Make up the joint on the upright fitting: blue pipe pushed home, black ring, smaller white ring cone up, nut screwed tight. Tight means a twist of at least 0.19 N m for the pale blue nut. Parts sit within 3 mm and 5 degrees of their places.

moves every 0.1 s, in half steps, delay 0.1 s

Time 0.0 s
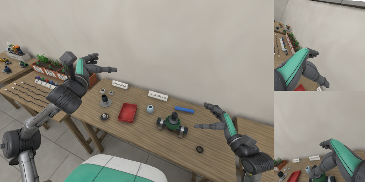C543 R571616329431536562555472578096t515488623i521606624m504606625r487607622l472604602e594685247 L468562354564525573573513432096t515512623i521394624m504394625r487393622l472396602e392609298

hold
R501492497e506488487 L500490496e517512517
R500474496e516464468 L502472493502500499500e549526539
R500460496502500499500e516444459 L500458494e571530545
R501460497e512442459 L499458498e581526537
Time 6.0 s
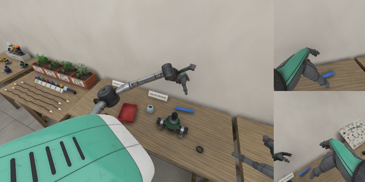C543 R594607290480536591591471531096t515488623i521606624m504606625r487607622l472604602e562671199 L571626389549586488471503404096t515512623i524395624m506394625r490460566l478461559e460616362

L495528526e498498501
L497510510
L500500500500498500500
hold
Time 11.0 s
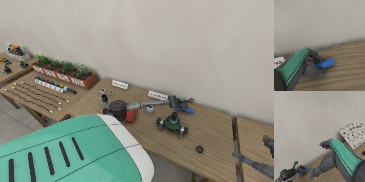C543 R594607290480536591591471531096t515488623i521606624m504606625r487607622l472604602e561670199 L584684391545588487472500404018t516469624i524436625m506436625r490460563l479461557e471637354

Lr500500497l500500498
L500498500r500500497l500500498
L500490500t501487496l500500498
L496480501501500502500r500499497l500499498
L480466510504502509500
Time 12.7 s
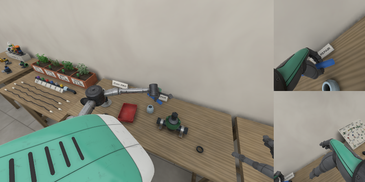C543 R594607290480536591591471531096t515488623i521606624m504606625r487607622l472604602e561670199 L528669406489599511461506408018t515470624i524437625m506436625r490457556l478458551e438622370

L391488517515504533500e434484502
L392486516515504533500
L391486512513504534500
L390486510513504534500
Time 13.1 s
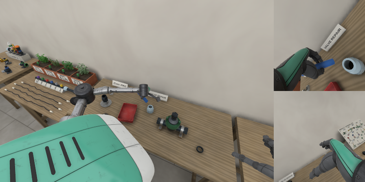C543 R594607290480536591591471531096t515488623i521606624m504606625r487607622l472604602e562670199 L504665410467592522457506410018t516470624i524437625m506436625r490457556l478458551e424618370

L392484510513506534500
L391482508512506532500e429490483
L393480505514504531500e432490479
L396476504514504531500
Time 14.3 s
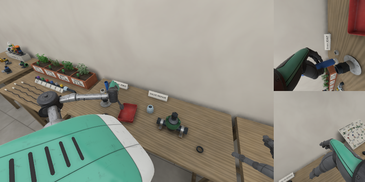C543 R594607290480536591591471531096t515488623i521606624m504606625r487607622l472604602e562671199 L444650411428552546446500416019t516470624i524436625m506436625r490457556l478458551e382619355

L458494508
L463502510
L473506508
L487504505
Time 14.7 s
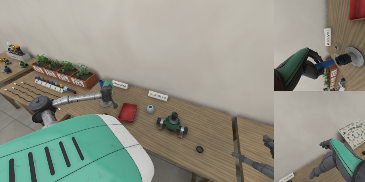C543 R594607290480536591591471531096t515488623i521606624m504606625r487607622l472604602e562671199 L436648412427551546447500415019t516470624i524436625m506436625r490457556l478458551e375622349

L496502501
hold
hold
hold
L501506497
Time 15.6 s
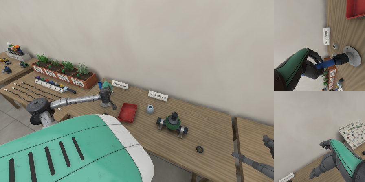C543 R594607290480536591591471531096t515488623i521606624m504606625r487607622l472604602e562671199 L434652412428552546447501415019t515470624i524436625m506436625r490457556l478458551e374623347

L500518500
L500512500
hold
hold
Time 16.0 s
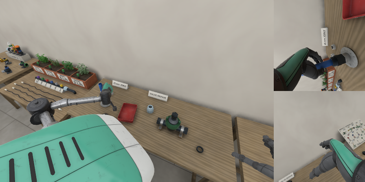C543 R594607290480536591591471531096t515488623i521606624m504606625r487607622l472604602e562671199 L434655412428552546447501415019t515470624i524436625m507436625r490457556l478458551e374623347

hold
L500514500
L500530500
L500532500
L500524500
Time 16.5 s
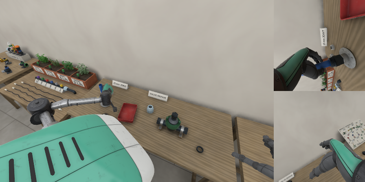C543 R594607290480536591591471531096t515488623i521606624m504606625r487607622l472604602e562671199 L434658412428552546447501415019t515470624i524436625m507436625r490457556l478458551e374623347

L500514500
hold
L499502498t502486496i499507498m499508497
Lt502484495i498508497m499509496
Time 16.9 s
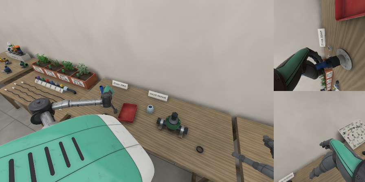C543 R594607290480536591591471531096t515488623i521606624m504606625r487607622l472604602e562670199 L434661412428552546447501415019t515470624i524437625m506436625r490457556l478458551e374624348

Lt502487496i499507498m500507497
L500500500t501496499i500502499m500502499
Lt500501500i501499500m501499500
Lt500501500i500498500m500498500
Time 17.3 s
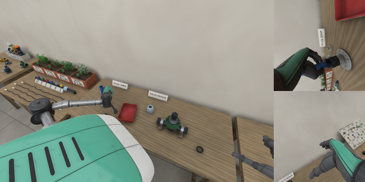C543 R594607290480536591591471531096t515488623i521606624m504606625r487607622l472604602e562671199 L434661412428552546447501415019t515471624i524437625m506436625r490457556l478458551e374624348

Lt500502500i500498500m500498500
Lt500502500i500497500m500498500
Lt500506500i500494500m500495500r500501501l500501501
Lt500505500r500501502l501502503
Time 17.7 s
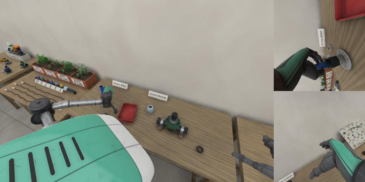C543 R594607290480536591591471531096t515488623i521606624m504606625r487607622l472604602e562671199 L434661412428552546447501415024t515473624i524434625m506434625r490457556l478458551e374624348

Lr500502506l501502505
Lr500501504
hold
L502496499r500502503l500500502
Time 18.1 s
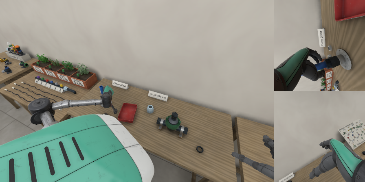C543 R594607290480536591591471531096t515488623i521606624m504606625r487607622l472604602e562671199 L434661412428552546447501415033t515478624i524429625m506429625r490459561l479461555e374624348

L502490499499500498500r500502503
L505470496495500491500r500501503l500500502
L506448493490500487500r500500502l500500502
L503428497485500478500
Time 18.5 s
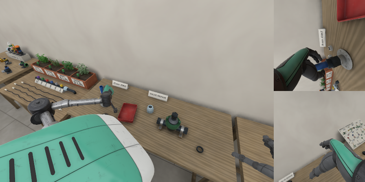C543 R594607290480536591591471531096t515488623i521606624m504606625r487607622l472604602e562671199 L435659412429555545447501415034t515478624i524429625m506429625r490461564l479461557e374623347

L497420499480500471500t500498500i500502500m500503500r500499502l500500502
L492420501480502469500t500496500i500504500m500505500
L487428505481502467500t500496500i500504500
L487448505481500467500t500496500i500504500m500505500
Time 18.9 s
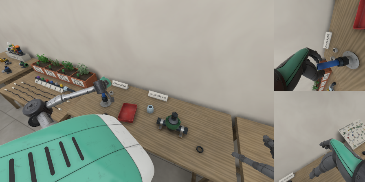C543 R594607290480536591591471531096t515488623i521606624m504606625r487607622l472604602e562671199 L435643411442573537446500416030t515476624i524431625m506431625r490460566l478461560e371622344

L489470504479500467500t500496500i500505500m500505500
L493488505479500467500m500505500
L493496505479500467500t500496500i500505500m500505500
L491500505479500467500t500496500i500505500m500505500e490512487
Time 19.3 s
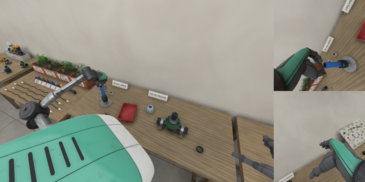C543 R594607290480536591591471531096t515488623i521606624m504606625r487607622l472604602e562671199 L434636412462589524446500416020t515472624i524436625m506438625r490460566l478461560e369622342

Re503502501 L491500505479500467500t500496500i500505500m500505500e492516490
L491500505479500467500t500496500i500505500m500505500
L493498505481500469500t500496500i500505500m500505500
L494504502484500474500t500496500i500505500m500505500
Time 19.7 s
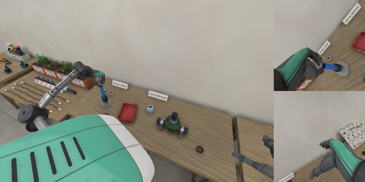C543 R594607290480536591591471531096t515488623i521606624m504606625r487607622l472604602e562671199 L433637412483598511447500415011t515468624i524441625m506443625r490460566l478461560e367625339

L494502502488500481500t500496500i500505500m500505500
Lt500496500i500505500m500503500
L500498500499500496500t500496500
Lt500496500
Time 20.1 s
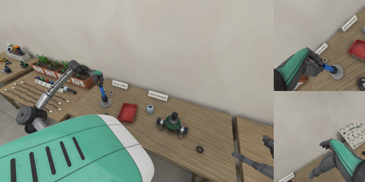C543 R594607290480536591591471531096t515488623i521606624m504606625r487607622l472604602e562671199 L432637413500600500447500416000t515463624i524448626m506449625r490460566l478461560e366626338

Lt500496500
Lt500497499i499502499m500502499l501500499
Lt501488496i498506498m499506497r500500498l501500498
L500500500t501486494i498507497m499507496r500500497l501500497
Lt500496499i499503499m500502499
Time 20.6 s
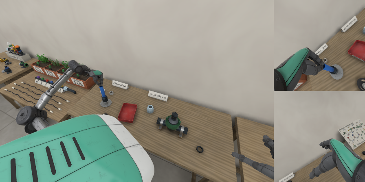C543 R594607290480536591591471531096t515488623i521606624m504606625r487607622l472604602e562671199 L432637413500600500447500415000t515459624i524450625m506450625r490460566l479461559e366626338

L500502500t500498499i500501499r500500497l500500497
L502508499r500500497
L502516499l500500498
L500520500r500499498l500499499
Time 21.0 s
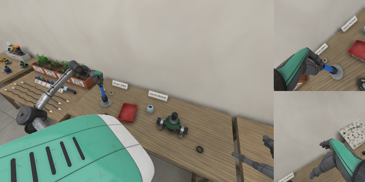C543 R594607290480536591591471531096t515488623i521606624m504606625r487607622l472604602e562671199 L433638413500600500447500416000t515459624i524450625m506450625r490460562l479461556e366626337

L500520500
L499520498t501494498i499503499m499503499r499499500
L500528500l500500501
L499536503t501493498i499504499r500500501
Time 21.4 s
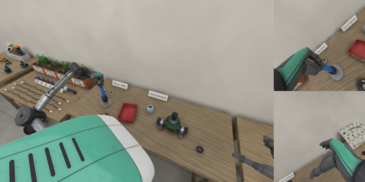C543 R594607290480536591591471531096t515488623i521606624m504606625r487607622l472604602e562671199 L433640412501600501447501416000t515459624i524450625m506451625r490459560l479460555e366626336

L499540503t501494498r500500501
L499542503t501493498
Lt501491497m500503498
Lt502490497i499504498m500504498
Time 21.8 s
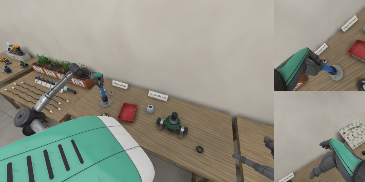C543 R594607289480535591591471531096t515488623i521606624m504606625r487607622l472604602e562671199 L433640412501600503447503415000t514459624i524451625m506451625r490459561l478460556e365626336

hold
L498538505t502488496i498505498m500505498r500500499l501500499
L500520504
L500498504t502486495i498507498m500506497r500499498
L499478503t502490497m499506498l500500499
L498460501t501493497i499503498m499503498
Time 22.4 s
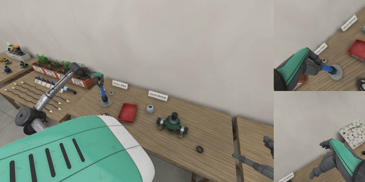C543 R594607290480536591591471531096t515488623i521606624m504606625r487607622l472604602e562671199 L433640412500600500447500415000t515458624i523451625m506451625r490459561l479460555e366626337

L499466496t501492497r500500501
Ll500500501
Lt502488496i499504498m500504497r500500501
Lt502487495i499504498m500505497l501500500
